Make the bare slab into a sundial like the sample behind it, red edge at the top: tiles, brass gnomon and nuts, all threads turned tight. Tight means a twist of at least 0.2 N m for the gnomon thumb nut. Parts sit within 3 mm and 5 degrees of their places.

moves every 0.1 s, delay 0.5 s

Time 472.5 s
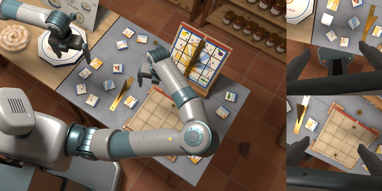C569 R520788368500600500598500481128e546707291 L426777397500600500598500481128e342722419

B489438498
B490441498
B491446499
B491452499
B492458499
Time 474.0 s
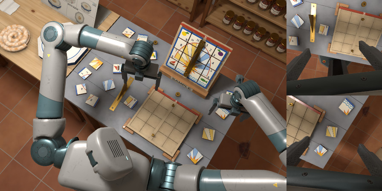C569 R593788338499600500598500479128e621706259 L500777368500600500598500479128e418722391

L498499498499500499500
L498500496498500499500
L500501491495500498500e498502501
L503502487493501497500e497502501
R499499499 L505502483490501496500e496502501
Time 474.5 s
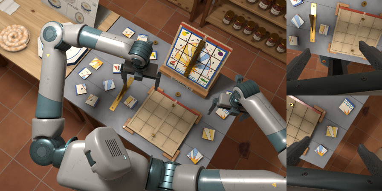C569 R593788338500600500598500479128e621707259 L500777368500600500598500479128e419722391

L507502478488501494500e493504502
L508501474485500493500e492506503
L509499470483500491500e490507503
L511496467480500490500e489507503
L513492465478499489500e487507503
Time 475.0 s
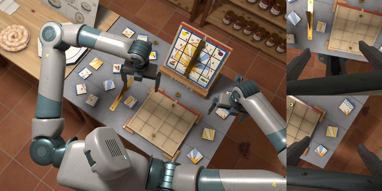C569 R592788338500600500598500479128e621707259 L500777366502600495598497479128e418722391

L516486462476497488500e486509504
L518480461475495486500e485508503
L520473461473493485500e483509503
L521466463471492484500e481510503
L523458466470489484500e480511503
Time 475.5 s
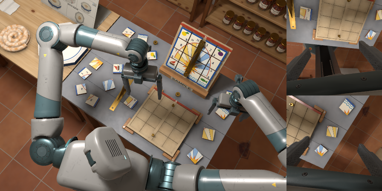C569 R592788338500600500598500479128e621707259 L505778355513595473596482481128e414724391

L524451471469487483500e478511503
L525445478468484483500e477511502
L525440488467481484500e475511502
L525438499466478485500e475511501
L525437512466476486500e474510500
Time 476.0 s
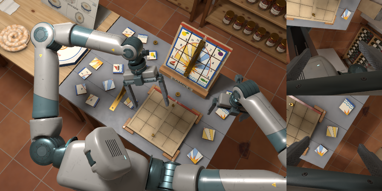C569 R592788338500600500598500479128e621707259 L513769340533576444591459499128e408726392

L524440526466473488500e473512500
L522445540466470490500e473513499
L519454553467468493500e472513499
L514466565468466496500e472513498
L509479575468464499500e473512497
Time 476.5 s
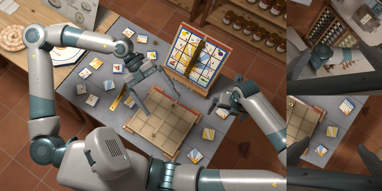C569 R592788338500600500598500479128e621706259 L524747334562537431576449540128e399729392

L502494581469463503500
L495510585470463506500
L486526585471463510500e473513495
L477540582472463514500e473511494
L468554576473465517500e474510493
